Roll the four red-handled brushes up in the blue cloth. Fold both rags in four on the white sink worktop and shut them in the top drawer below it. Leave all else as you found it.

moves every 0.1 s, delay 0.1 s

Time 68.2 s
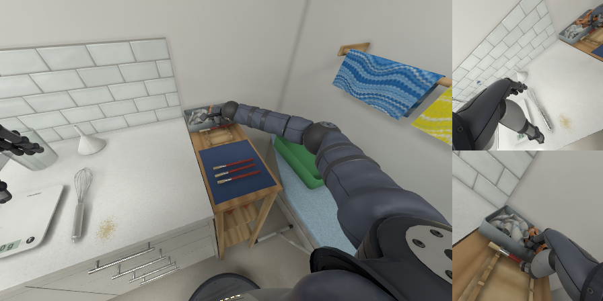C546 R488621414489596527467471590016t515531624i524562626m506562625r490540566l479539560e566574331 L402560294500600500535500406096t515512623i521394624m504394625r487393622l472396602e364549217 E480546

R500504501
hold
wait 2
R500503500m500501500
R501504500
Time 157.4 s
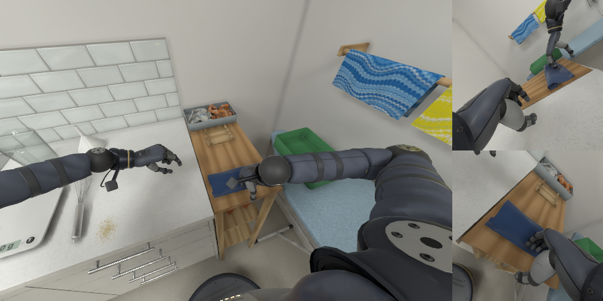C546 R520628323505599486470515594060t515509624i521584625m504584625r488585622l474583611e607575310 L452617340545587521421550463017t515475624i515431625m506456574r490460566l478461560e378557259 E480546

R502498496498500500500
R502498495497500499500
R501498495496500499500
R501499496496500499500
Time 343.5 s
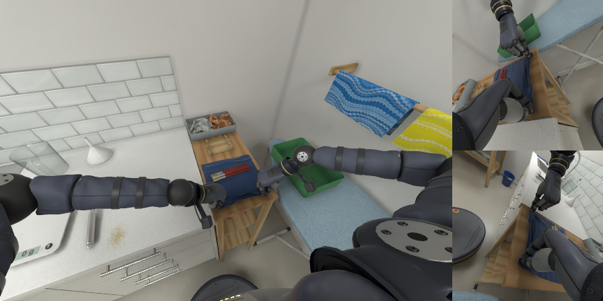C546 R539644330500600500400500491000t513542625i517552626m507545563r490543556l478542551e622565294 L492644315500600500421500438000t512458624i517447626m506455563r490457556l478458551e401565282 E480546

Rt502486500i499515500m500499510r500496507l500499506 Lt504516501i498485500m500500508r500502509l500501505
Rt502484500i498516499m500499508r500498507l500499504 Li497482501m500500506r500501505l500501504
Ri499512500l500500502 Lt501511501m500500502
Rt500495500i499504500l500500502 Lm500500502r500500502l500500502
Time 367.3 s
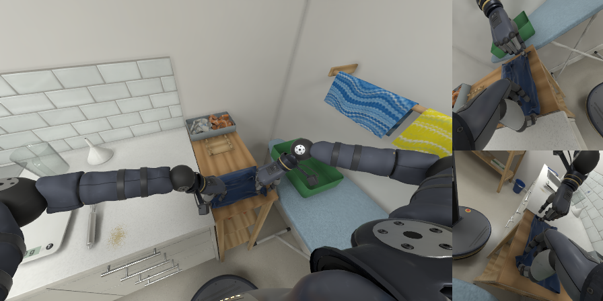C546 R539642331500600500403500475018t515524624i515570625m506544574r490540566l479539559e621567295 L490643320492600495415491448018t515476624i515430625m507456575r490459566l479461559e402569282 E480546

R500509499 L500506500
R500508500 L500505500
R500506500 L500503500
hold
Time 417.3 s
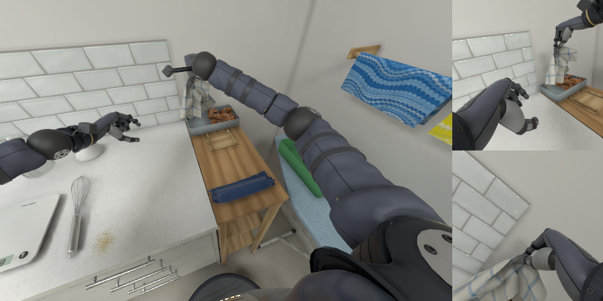C546 R465560412479581555472441576000t515541626i517554626m506545563r490543556l478542551e552563335 L419589358549577542513541410029t515484624i515422625m507457574r490459566l479461559e369548243 E480546

R496478476506496502500 L495497488499501493500e502466495
R496479475506496502500 L495497488499501494500e508453500
R496484474505496502500 L494497488499501494500e509458500
R494488472504496502500 L492497489499500494500e506473497
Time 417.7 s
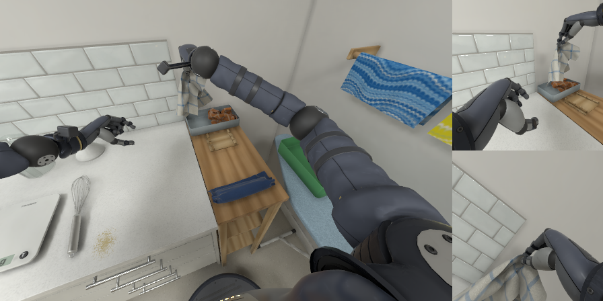C546 R463552402474576560470435569000t515541626i517554626m506545563r490543556l478542551e555563335 L417588354556572541515539409029t515484624i515422625m507457574r490459566l479461559e371536242 E480546

R492494471502496502500 L494498489499500494500e502488495
R491497471502496501500 L495498490499500494500e498497492
R492499473 L496498491499500494500
R493500475501497501500 L496498492500499495500
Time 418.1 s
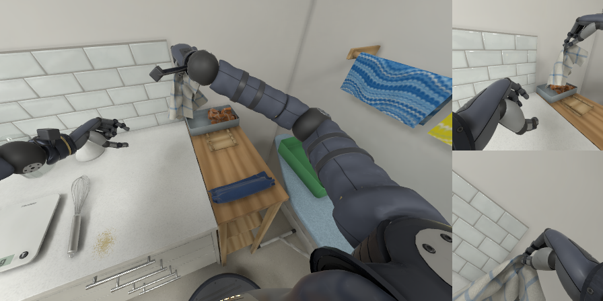C546 R460550390469573561467431565000t515541626i517554626m506545563r490543556l478542551e557564334 L415586349562567540519536409029t515484624i515422625m507457574r490459566l479461559e372530240 E480546

R493501477501497501500 L497498493500499495500e496506492
R494501479501498500500 L497499494500499495500e496506492
R493500479501498500500 L497499495500500496500e497504493
R494500481501498501500 L497499495500500496500
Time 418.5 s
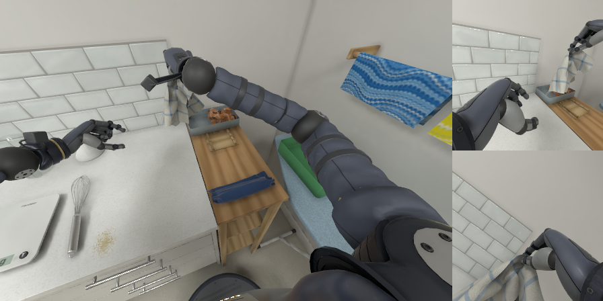C546 R457550380466571561466430563000t515541626i517554626m506545563r490543556l478542551e556566334 L414585346567562541523535409029t515484624i515422625m507457574r490459566l479461559e370531236 E480546

R496500487e499500500 L498499496
R499500495500499500500e500498500 L500499498
Re500498500
R501500501
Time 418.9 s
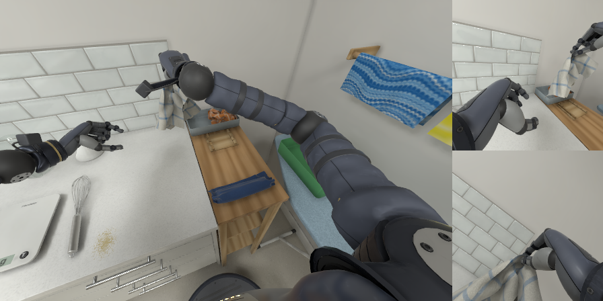C546 R455550376464571561465429561000t515541626i517554626m506545563r490543556l478542551e556566334 L413585345568561541524534409029t515484624i515422625m507457574r490459566l479461559e369532234 E480546

hold
hold
hold
hold
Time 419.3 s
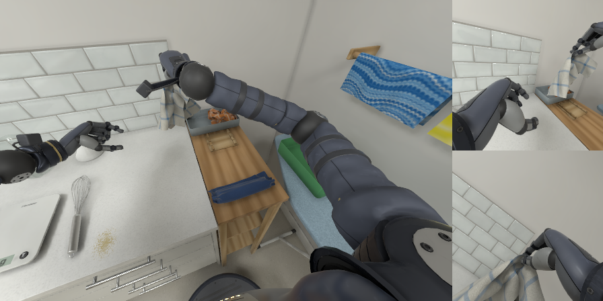C546 R456550376464571561465429561000t515541626i517554626m506545563r490543556l478542551e556566334 L413585345568561541524534409029t515484624i515422625m507457574r490459566l479461559e369532234 E480546

hold
hold
hold
hold
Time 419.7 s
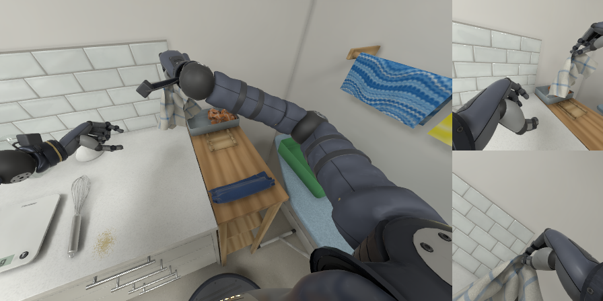C546 R456550376464571561465429561000t515541626i517554626m506545563r490543556l478542551e556566334 L413585345568561541524534409029t515484624i515422625m507457574r490459566l479461559e369532234 E480546

hold
hold
hold
hold
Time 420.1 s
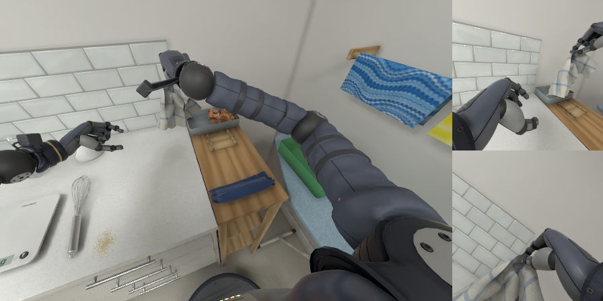C546 R456550376464571561465429561000t515541626i517554626m506545563r490543556l478542551e556566334 L413585345568561541524534409029t515484624i515422625m507457574r490459566l479461559e369532234 E480546

hold
hold
hold
hold
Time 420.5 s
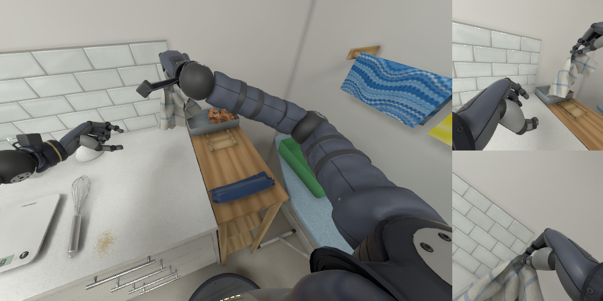C546 R456550376464571561465429561000t515541626i517554626m506545563r490543556l478542551e556566334 L413585345568561541524534409029t515484624i515422625m507457574r490459566l479461559e369532234 E480546

hold
hold
hold
hold
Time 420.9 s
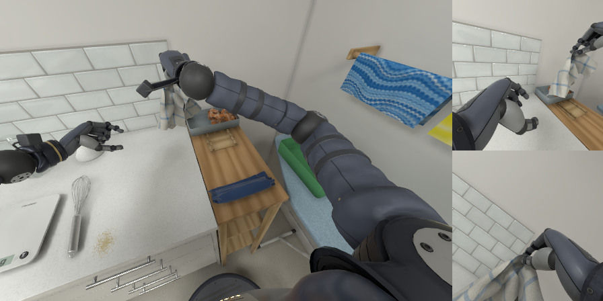C546 R456550376464571561465429561000t515541626i517554626m506545563r490543556l478542551e556566334 L413585345568561541524534409029t515484624i515422625m507457574r490459566l479461559e369532234 E480546

hold
hold
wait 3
R500497498500501500500 L501502502500499496500
R499495497501503500500 L502503504500498492500e496518500
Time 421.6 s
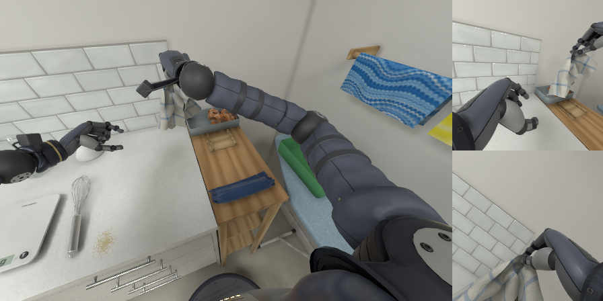C546 R456550376465571561465429562000t515541626i517554626m506545563r490543556l478542551e556566334 L413585345569560541524534409029t515484624i515422625m507457574r490459566l479461559e369532234 E480546

R498494497501503500500 L502505505501498491500e494525498
R497494497500503500500 L501505506501497490500e495524499
R498493496500503500500 L501505506501497489500e496525500
R499493496501504500500 L502506506501497489500
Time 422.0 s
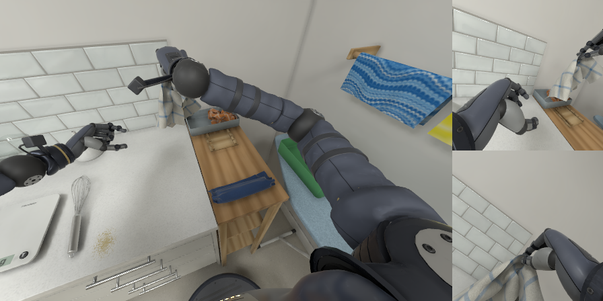C546 R455547375467570563468429563000t515541626i517554626m506545563r490543556l478542551e554564335 L414587348575550544532531410029t515484624i515422625m507457574r490459566l479461559e368540235 E480546

R498492496501504500500 L503506507501497488500
R497491496501504500500 L503506508501497487500
R498491495501504500500 L503508508501497486500
R498491495501505500500 L504508509501497485500
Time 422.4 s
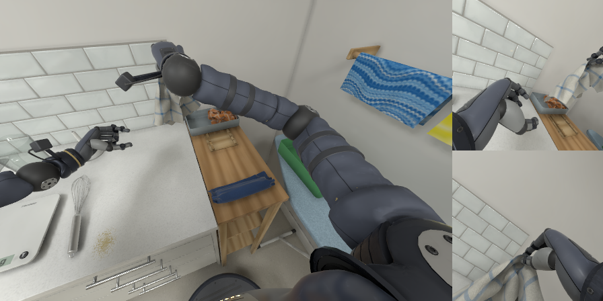C546 R454544373471570566472428563000t515541626i517554626m506545563r490543556l478542551e549562335 L416589351581534548541525412029t515484624i515422625m507457574r490459566l479461559e367549236 E480546

R497490495501505501500 L505508509501496485500
R497490495500505501500 L506507509502496485500
R498491495500505500500 L506507509503495485500
R497490495501505500500 L508506509505495485500
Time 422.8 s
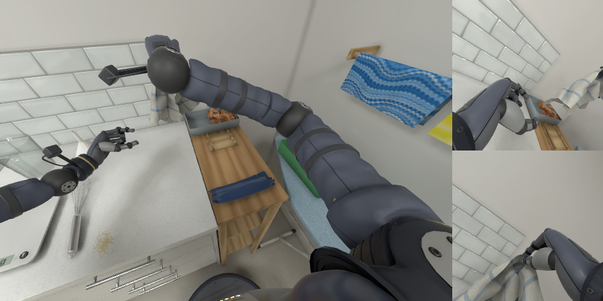C546 R453539371476569568477428565000t515541626i517554626m506545563r490543556l478542551e543559335 L418592356583512554552516416029t515484624i515422625m507457574r490459566l479461559e369560242 E480546

R497490495501505500500e487487499 L508506509505494486500
R497490495501505500500 L508506509505494487500e508518513
R498491495501505500500 L507506508504494487500e509515514
R498492495501504500500 L507505508504495488500
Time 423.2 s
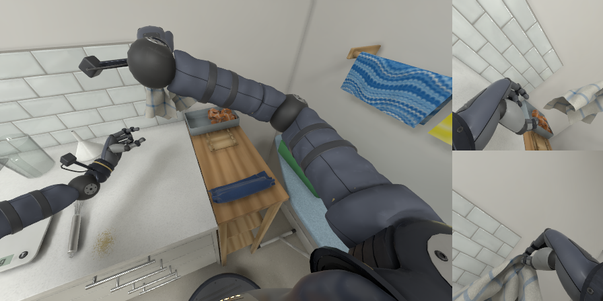C546 R452535369481568571482427565000t515541626i517554626m506545563r490543556l478542551e539555334 L421593359580494560560511421029t515484624i515422625m507457574r490459566l479461559e371566246 E480546

R498492496501504500500 L507505508504495489500
R498492497500504500500 L507504507504496489500
R498493496500503500500 L506504506503496490500
R498494496501503500500 L506503506503496491500
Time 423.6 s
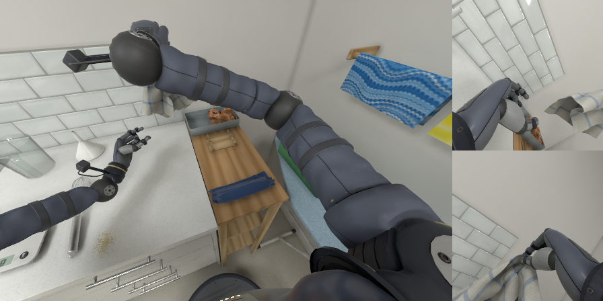C546 R451532368485568572486426566000t515541626i517554626m506545563r490543556l478542551e535552333 L423595363573477564567505426029t515484624i515422625m507457574r490459566l479461559e375573251 E480546

R499494497501503500500 L507503506503497492500
R499495497500503500500 L506503505503497492500
R500497498 L503501503
hold
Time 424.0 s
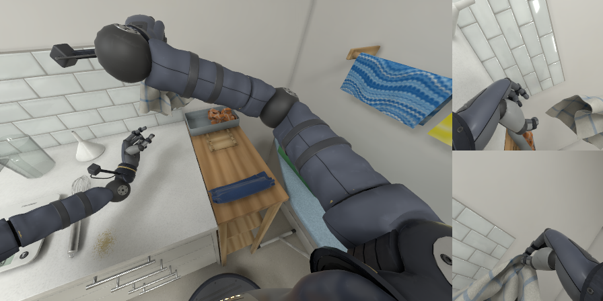C546 R451530366488567573488426566000t515541626i517554626m506545563r490543556l478542551e532550333 L426596365567466566570500429029t515484624i515422625m507457574r490459566l479461559e379579255 E480546

R500499500
hold
hold
hold
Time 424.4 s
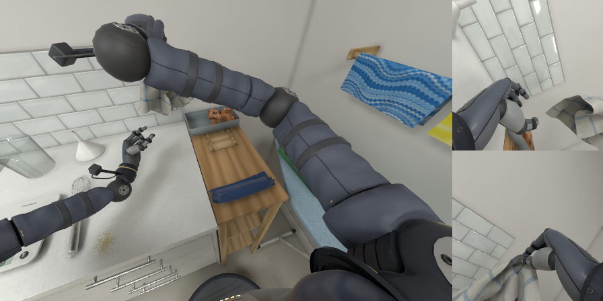C546 R451530366488567573488426566000t515541626i517554626m506545563r490543556l478542551e531550333 L425596365566466566571500429029t515484624i515422625m507457574r490459566l479461559e380580255 E480546

hold
hold
hold
hold
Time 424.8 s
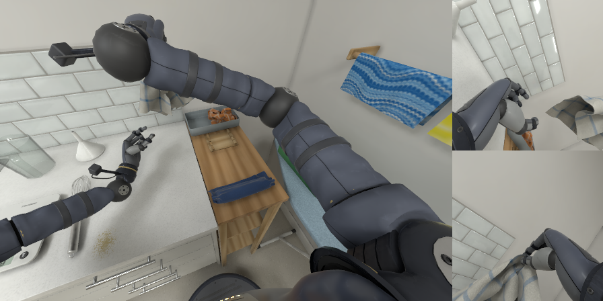C546 R451530366488567573488426566000t515541626i517554626m506545563r490543556l478542551e531550333 L425596365567466566571500429029t515484624i515422625m507457574r490459566l479461559e380580255 E480546

hold
hold
hold
hold
hold
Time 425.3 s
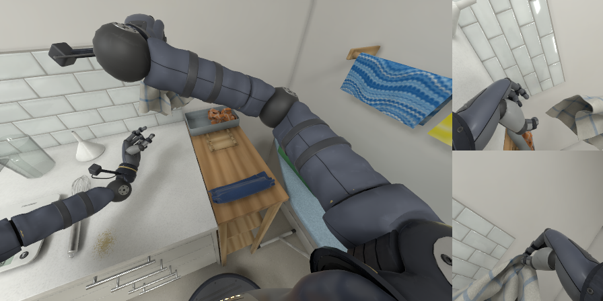C546 R451530366488567573488426566000t515541626i517554626m506545563r490543556l478542551e531550333 L425596365567466566571500429029t515484624i515422625m507457574r490459566l479461559e380580255 E480546

hold
hold
hold
hold
hold
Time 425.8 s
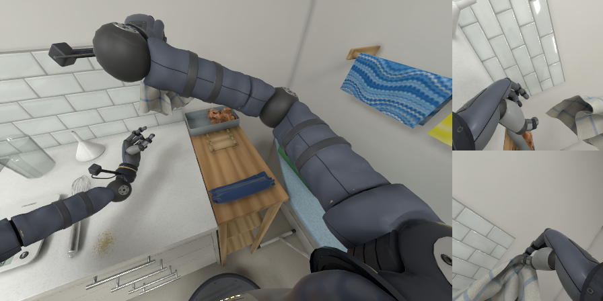C546 R451530366488567573488426566000t515541626i517554626m506545563r490543556l478542551e531550333 L425596365567466566571500429029t515484624i515422625m507457574r490459566l479461559e380580255 E480546

R500497500 L502495502502502499500t500497500i500502500
R500495500 L504490505504504497500i500503500
R500494499 L506487507505505497500t500490499i501510499m500500498r500500498l500500499
R500494500 L506486507505506497500t500498500i500502500m499500500r500501500l500501500e505495511
